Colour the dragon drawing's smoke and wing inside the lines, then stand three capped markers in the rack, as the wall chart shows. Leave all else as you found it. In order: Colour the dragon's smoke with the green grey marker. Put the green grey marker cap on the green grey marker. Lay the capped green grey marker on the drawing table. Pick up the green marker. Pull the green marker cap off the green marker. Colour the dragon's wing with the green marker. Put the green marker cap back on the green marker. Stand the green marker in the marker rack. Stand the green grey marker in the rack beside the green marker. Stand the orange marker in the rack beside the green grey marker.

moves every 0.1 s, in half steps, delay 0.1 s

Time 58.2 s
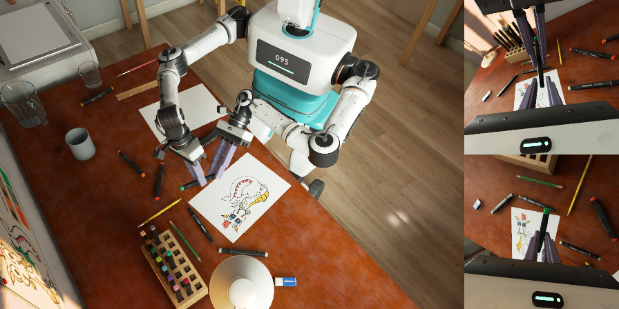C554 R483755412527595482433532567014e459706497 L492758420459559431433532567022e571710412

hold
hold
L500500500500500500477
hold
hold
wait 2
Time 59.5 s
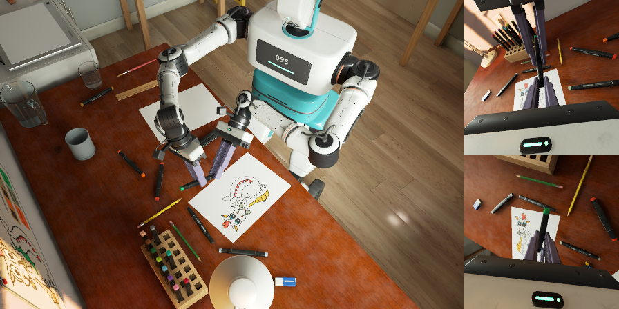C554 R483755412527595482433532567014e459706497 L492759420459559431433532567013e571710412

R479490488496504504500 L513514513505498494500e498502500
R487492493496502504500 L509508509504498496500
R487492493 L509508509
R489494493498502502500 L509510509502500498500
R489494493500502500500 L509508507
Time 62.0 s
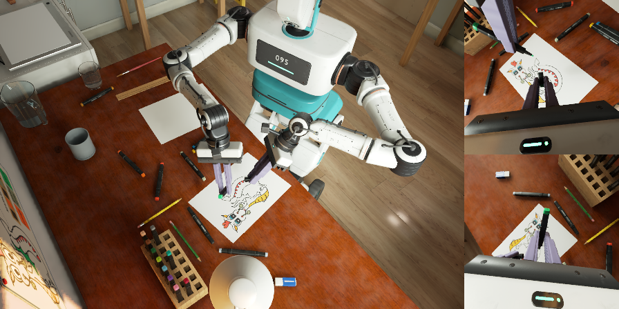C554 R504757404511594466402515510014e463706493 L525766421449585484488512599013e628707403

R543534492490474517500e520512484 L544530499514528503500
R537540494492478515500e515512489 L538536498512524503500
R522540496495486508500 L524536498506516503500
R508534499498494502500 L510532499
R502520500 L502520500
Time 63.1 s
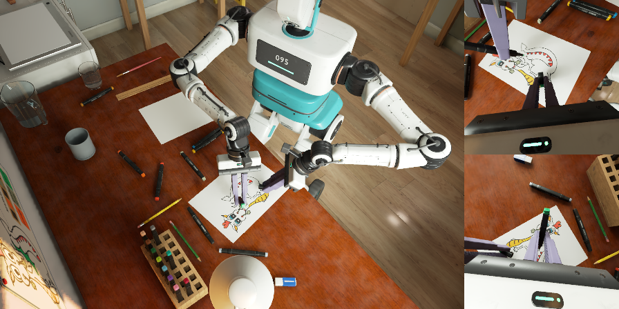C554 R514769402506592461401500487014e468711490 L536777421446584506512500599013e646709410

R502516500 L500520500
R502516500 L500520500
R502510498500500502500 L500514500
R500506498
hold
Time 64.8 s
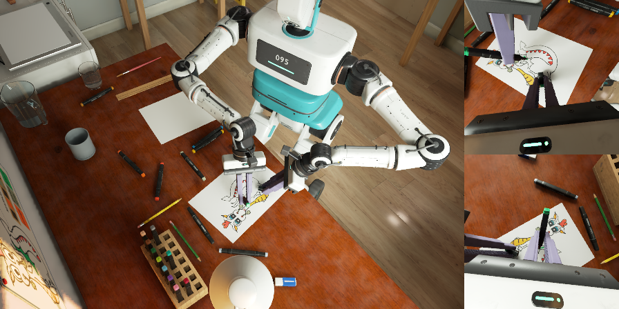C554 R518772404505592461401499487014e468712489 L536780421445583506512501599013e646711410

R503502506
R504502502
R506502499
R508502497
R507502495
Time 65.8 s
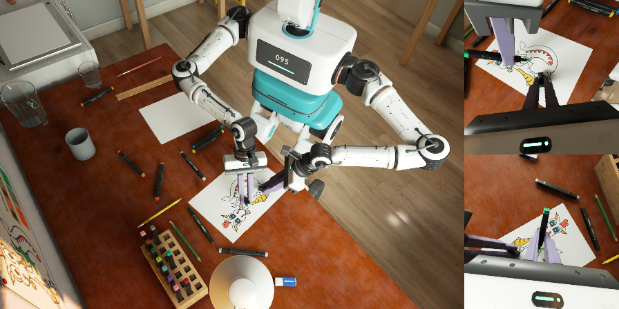C554 R519772403505592461401500487014e469713489 L536780421445583506512501599013e646711410

R493502491
R493502493
R492502495
hold
hold
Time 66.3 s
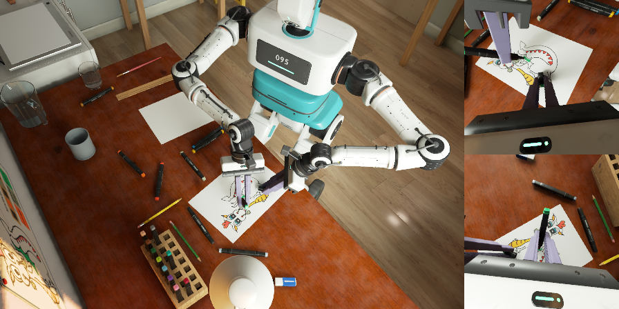C554 R517772402505592461401500487014e469713489 L536780421445583506512501599013e646711410

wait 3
R504502500
R510502501
R512502503
R510502505
R509502507
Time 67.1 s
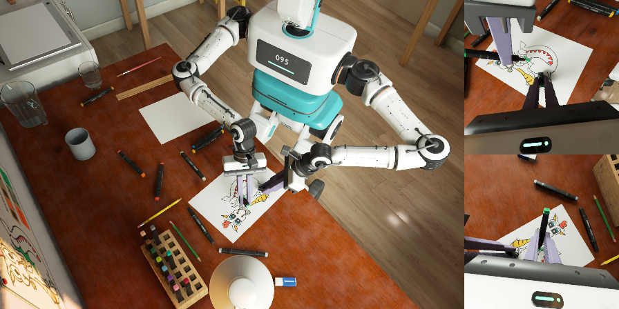C554 R518772403505592461401499487014e470713488 L536780421445583506512501599013e646711410

R509502507
R510502503
R510502501
R510502499
R512502499
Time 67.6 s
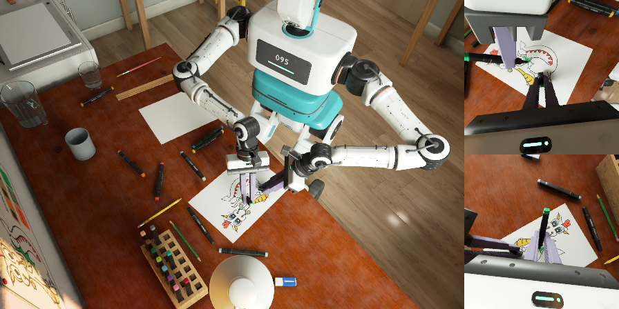C554 R521772404505592461401499487014e470713488 L536780421445583506512501599013e646711410

R514502497
R516502498
R513502495
R511502495
R509502495
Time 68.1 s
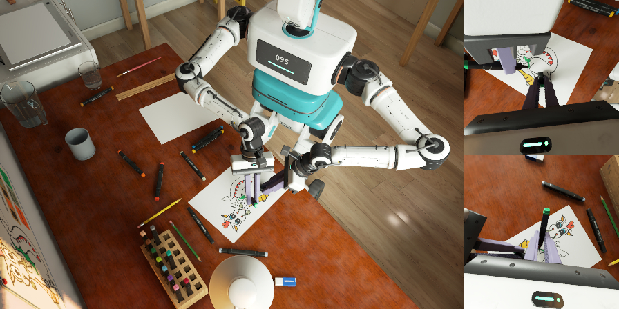C554 R525772403505592461401499487014e472713486 L536780421445583506512501599013e646711410

hold
R500502500
R495502506e491496505
R491502507e487492507
R489502507e487500509
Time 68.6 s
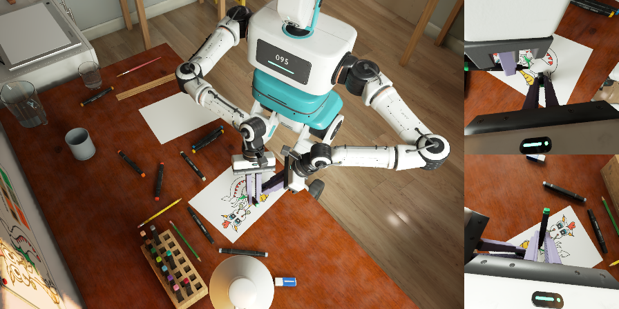C554 R525772404505592461401500487014e473713486 L536780421445583506512501599013e646710410

R488502503e491504507
R488502501e491500507
R488502499
R490502497
R488502497
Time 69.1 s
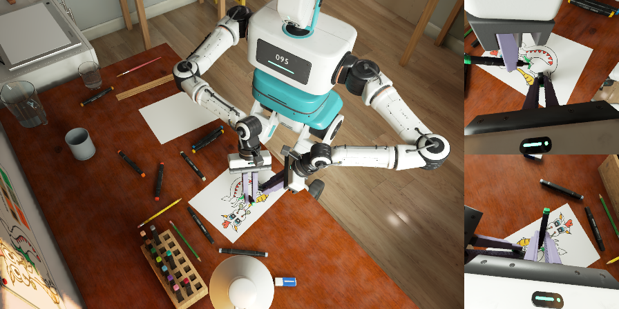C554 R522772405505592461401500487014e470712488 L536780421445583506512501599013e646710410

R490502499
R498502502
R508502503
R512502501
R514502501
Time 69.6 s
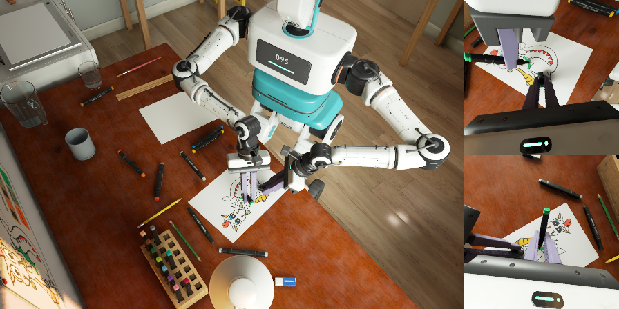C554 R522772405505592461401499487014e470712488 L536780421445583506512501599013e646710410

R508502503
R499502506
R495502506
R496502504
R496502500
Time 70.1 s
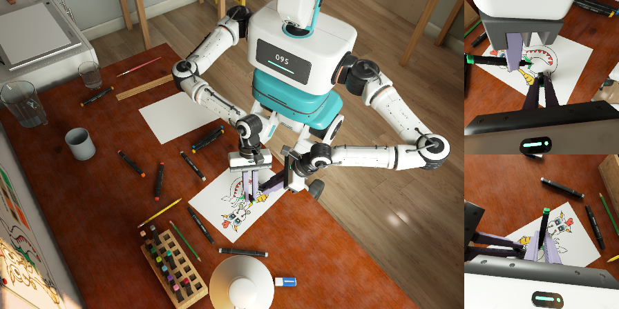C554 R523772406505592461401500487014e469712488 L536780421445583506512501599013e646710410

R496502496
R497502494
hold
hold
R500502498
hold
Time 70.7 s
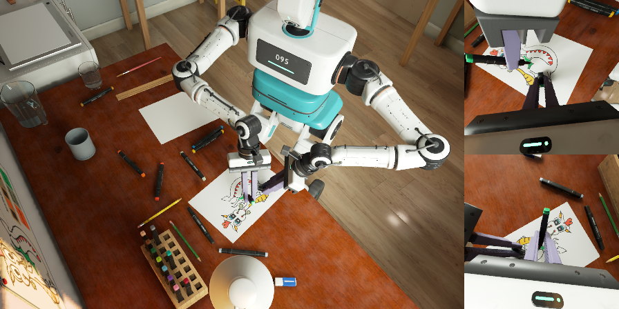C554 R522772406505592461401500487014e470712488 L536780421445583506512501599013e646710410

hold
R496502498
R494502497
R490502497
R488502497
R488502499
R488502501
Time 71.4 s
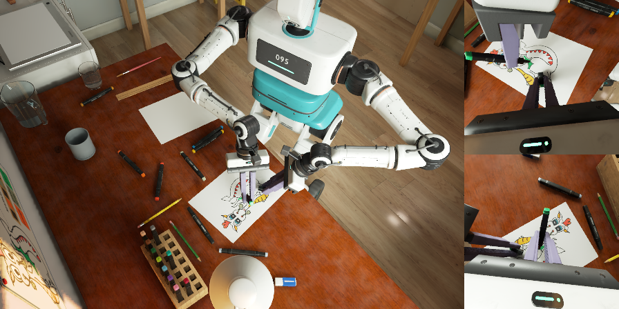C554 R520772405505592461401500487014e469713489 L536780421445583506512501599013e646710410

R490502501
R492502501
R496502502
R496502502
R496502496
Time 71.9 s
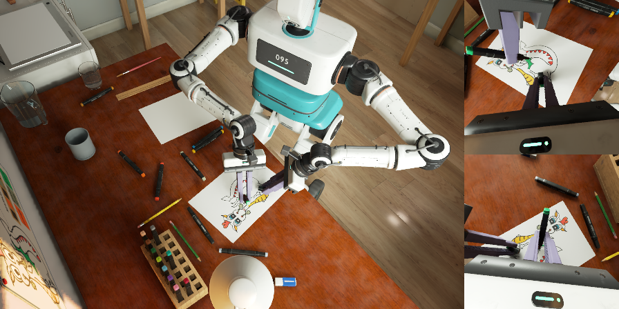C554 R518772406505592461401500487014e467713490 L536780421445583506512501599013e646710410

R499502492
R499502490
R497502488
R495502489
R493502491
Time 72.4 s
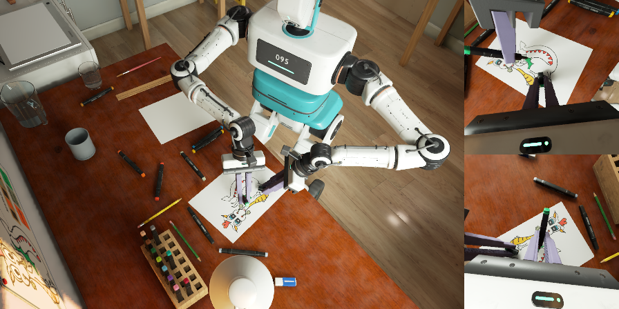C554 R517772404505592462401500487014e468713489 L536780421445583506512501599013e646710410

R489502493
R488502495
R490502497
R492502499
R492502501
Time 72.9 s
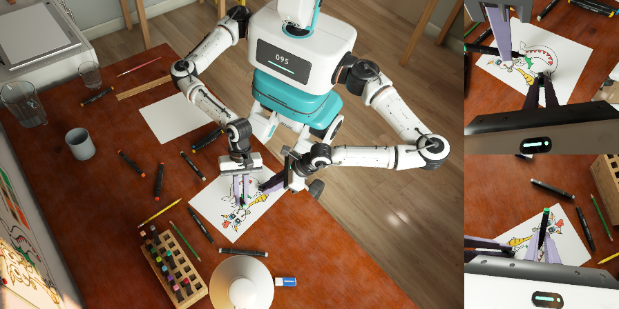C554 R515772403505592461401500487014e468713490 L536780421445583506512501599013e646710410

R494502499
R497502494
R499502490
R499502488
R499502486
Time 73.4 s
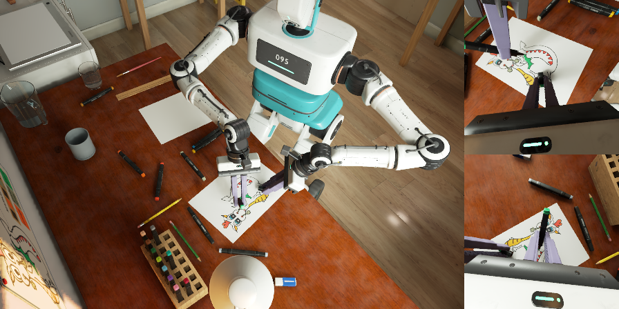C554 R514772402505592462401500487014e468713490 L536780421445583506512501599013e646710410

R497502486
R495502487
R493502489
R491502491
R491502491
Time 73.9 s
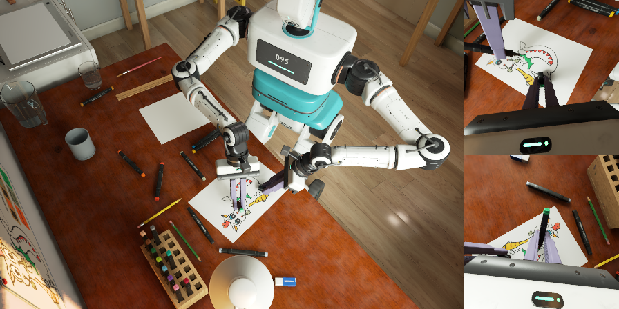C554 R513772399505592461401500487014e470713488 L536780421445583506512501599013e646710410

R491502493
R492502495
R492502497
R492502499
R492502499
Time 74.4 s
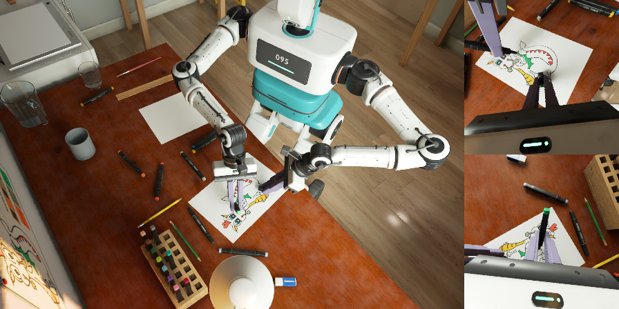C554 R511772397505592461401500487014e469713488 L536780421445583506512501599013e646710410

R498502498
R506502497
R510502497
R512502501
R510502505e498492500
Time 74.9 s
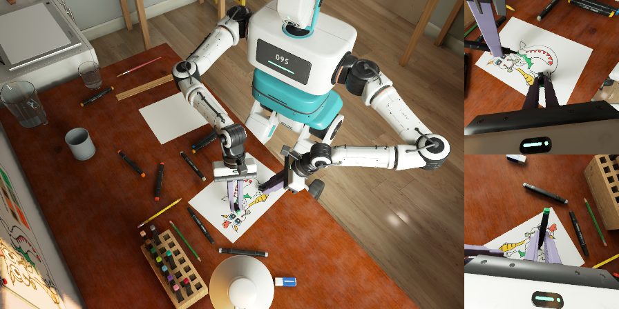C554 R511772397505592461401499487014e470713488 L536780421445583506512501599013e646710410

R509502507
R507502509
R507502511
R507502511
R507502509
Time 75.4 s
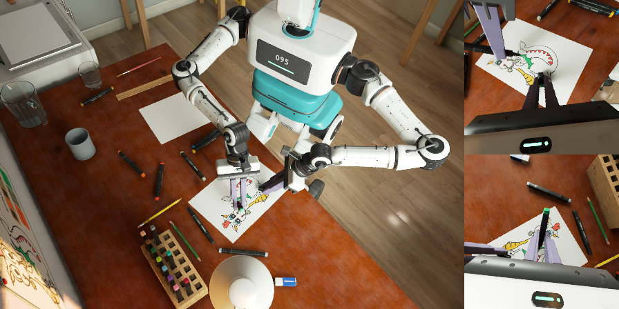C554 R513772399505592461401500487014e469712489 L536780421445583506512501599013e646711410

R507502507
R510502503
R510502501
R512502501
R512502499
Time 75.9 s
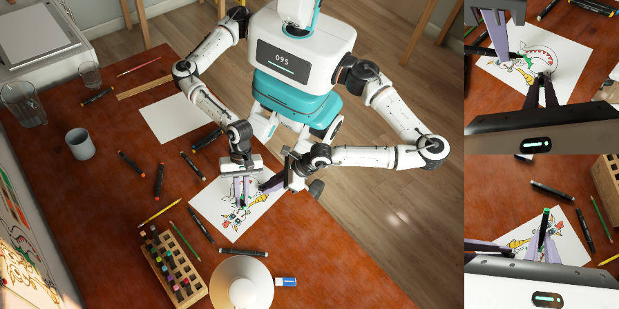C554 R516772401505592461401499487014e469712489 L536780421445583506512501599013e646711410

R512502499
R508502499
R504502498
R502502502
R503502506
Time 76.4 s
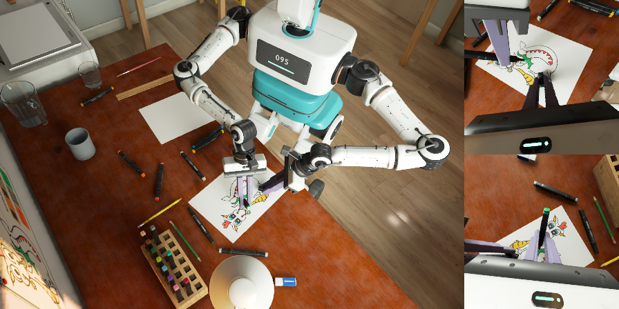C554 R518772401505592461401499487014e470712488 L536780421445583506512501599013e646711410

R505502509
R507502509
R507502507
R510502503
R506498501
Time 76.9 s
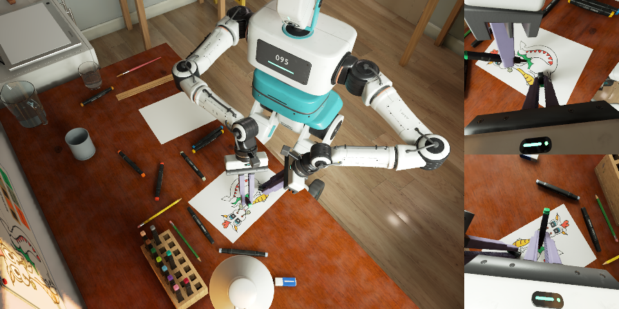C554 R520772403505592461401499487014e470712488 L536780421445583506512501599013e646711410

R502494500
R500486500
R500482498
R500488498
hold
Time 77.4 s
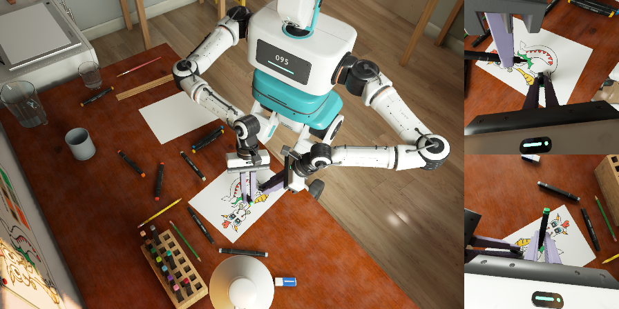C554 R521770404505592461401500487014e470711488 L536780421445583506512501599013e646711410

hold
R498486500500502498500 L502506500
R496472500500506496500 L502504500
R490470497503514490500 L500500500
R486476497504524484500 L500494500
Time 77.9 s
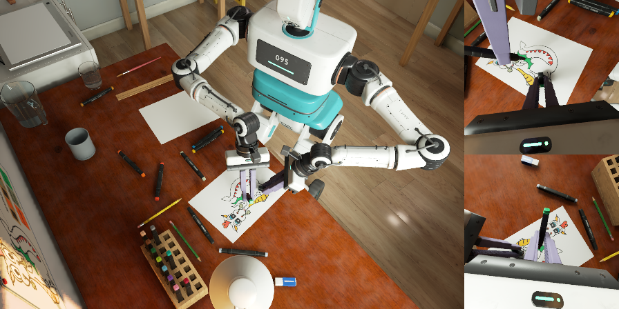C554 R520766404505592461401501489014e469710488 L536780421445583506512500599013e646711410

R484478498504528480500 L500486500
R484480498502530480500 L502480500
R484482498504530480500 L500476500
R484482498504530480500e489494507 L498476500
R482484496504530480500 L498476496
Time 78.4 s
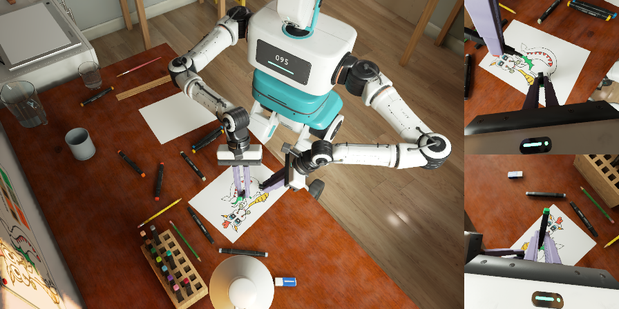C554 R516760403512592462403518515014e467710490 L536776421446584506512500599013e647709410

R482484496506530481500 L495476489496500500500
R484488498506530481500 L492478483492500499500
R484490498506530481500 L490478477490500499500
R484490498506530481500 L489478473490500501500
R484492498508530481500 L489478473488500501500
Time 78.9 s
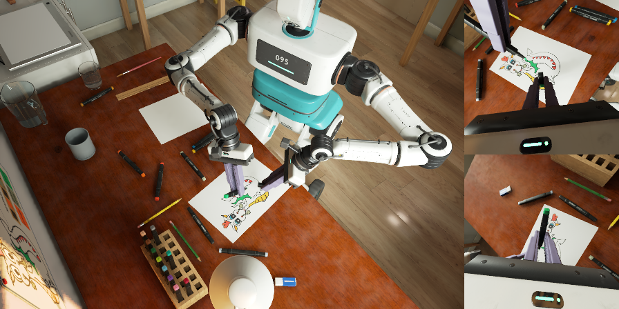C554 R512756402518591462416534543014e464710492 L534770417446584502512505599013e645707409

R484492496508528481500 L489478473488500499500
R484494496508528483500 L487478473488500499500
R484496498508530483500 L487480473488500501500
R484498498508530481500 L489482471488498501500
R482500498508530481500 L487482471488498499500
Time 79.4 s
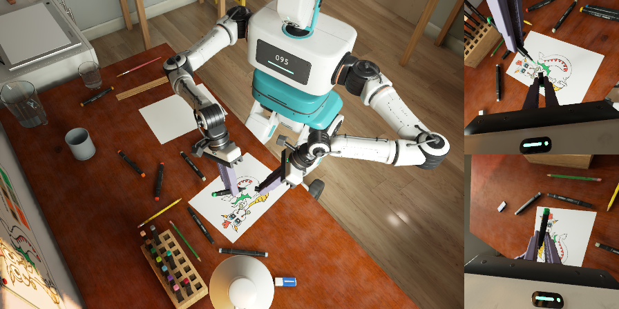C554 R507754402524590463439543566014e463711494 L531764410446584493512516598013e642706407

R482500498510528481500 L487482473486500499500
R484502498510528481500 L489484473486500499500
R484502496510528481500 L489486471488500501500
R484504496510530481500e493502505 L489488473490500501500e488488495
R484508498510530481500 L488488477490500499500
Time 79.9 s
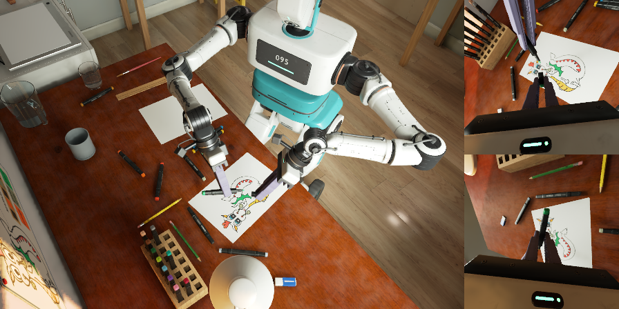C554 R503754401530588464469545584014e461714495 L527759402447583483512528595013e638704406

R484508498512528481500 L488492483490498499500
R484510498512528481500 L485496488
R486510497512526483500 L486498495496500500500
R486510497510524485500 L488498499
R502506498507518489500 L490500499
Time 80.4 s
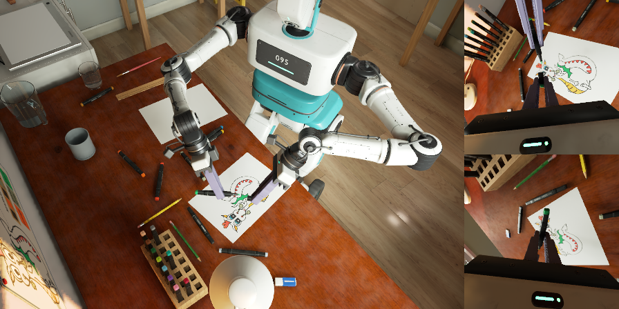C554 R498757401536586464501538592014e460716497 L524757398447582477512534593013e634702404

R514504497505510494500 L494500499
R514502497
hold
R500500500500500498500
hold
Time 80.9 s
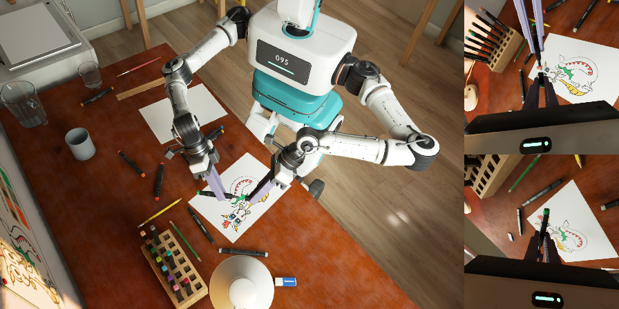C554 R500758400538586464511534593014e461717496 L522757397447581476512535593013e633702404

hold
hold
R502500500 L498500502
R504500498 L494500501
R508500499 L492500501
R510500499 L492500501
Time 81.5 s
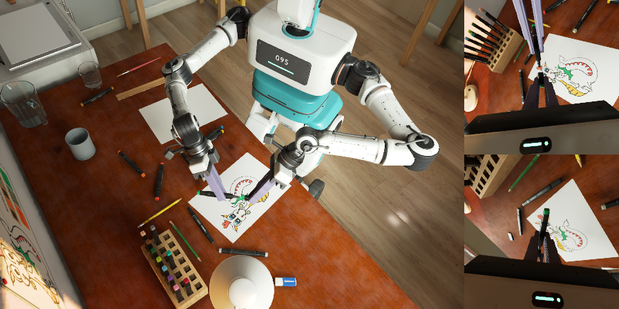C554 R500758400538585464511534593014e461717496 L522757398447581476512535593013e632702404

R508500499 L492500501
R506500499 L492500501
R504500500 L494500501
R506500501 L496500500
L498500500
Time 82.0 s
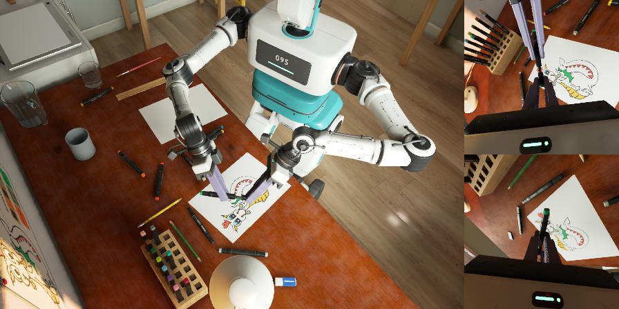C554 R502758400538585464511534593014e462717495 L520757398447582476512535593013e630702403

hold
hold
R504498498 L496500502
R510498499 L490500501
R512500499 L488500501
R512500499 L490500503502500502500
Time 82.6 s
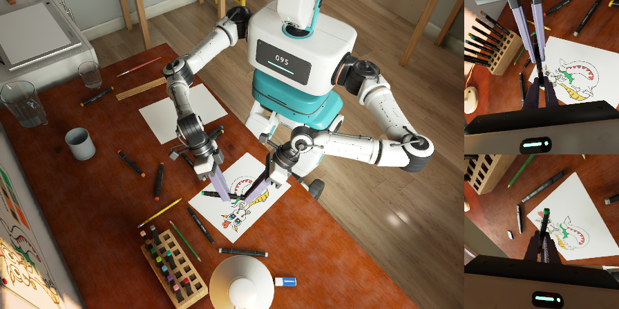C554 R504757400538585464511534593014e462717495 L518757398447581476512535593013e628702403

hold
L496498502
hold
hold
R514498499498498496500 L492498503500502502500
R520498498499496494500 L487496505500504504500
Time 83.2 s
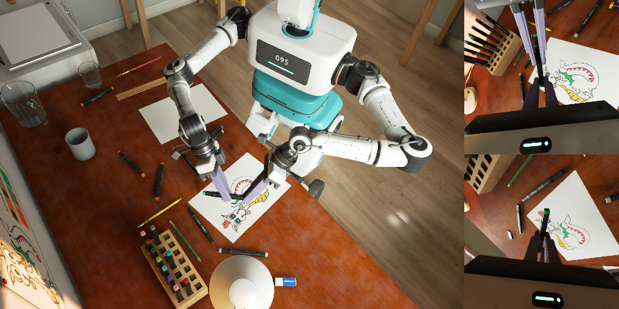C554 R504758400537586464512534593014e463717495 L518757398447582477511534593013e628703403

R526496499499496492500 L483496506499504506500
R530496499499496492500 L479494506499504508500
L479494508
R524498498
hold
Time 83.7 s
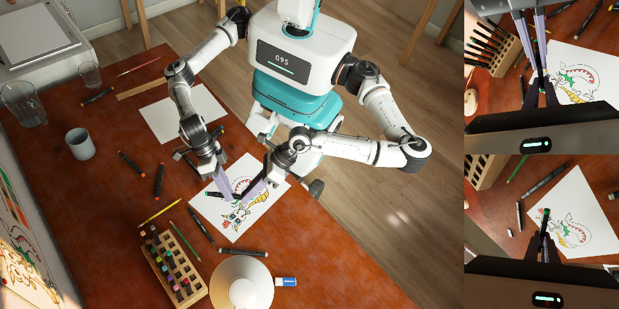C554 R506758399540585464511534593014e463718495 L516757399445581477511535593014e627703403

hold
R510498499500498500500 L492498501500502500500
R504498498500500502500 L496500500500500498500
R502498498
hold
hold
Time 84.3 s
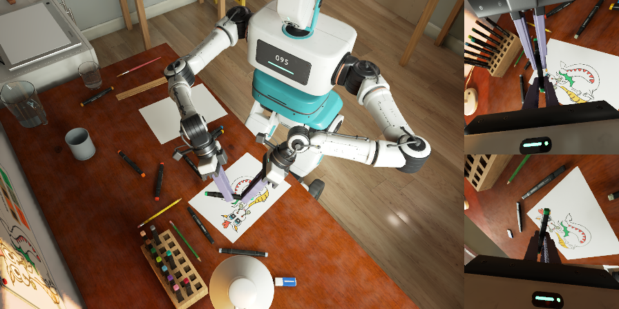C554 R506758399538585464511534593014e463717494 L516757398447581476511534593013e626703402

R504500500
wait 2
R502498500500500500500 L498500502500500500510
R500498500 L500500500500500500507
hold
R500500500 L502502500
L518500498
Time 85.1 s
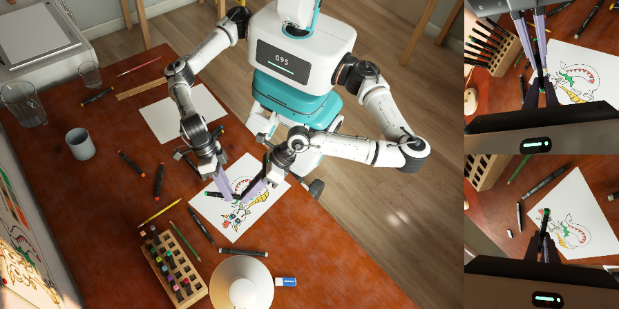C554 R506757399538585464511534593014e463717494 L516757398447581476511534593023e626703402

L537498496
L549498495
L551500495
L530500497
L510500499
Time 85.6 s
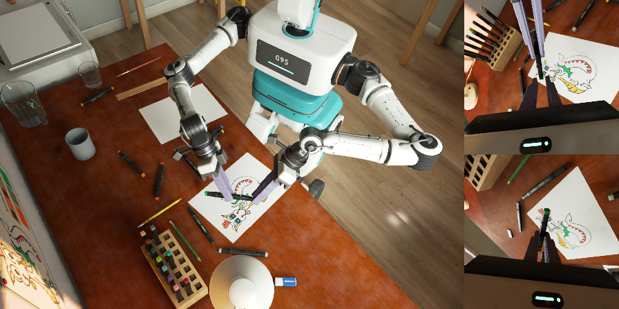C554 R506758399538585464511534593014e463718494 L526757397447581476511535593020e637703405

L500500500
L500500500500500500479
hold
hold
hold
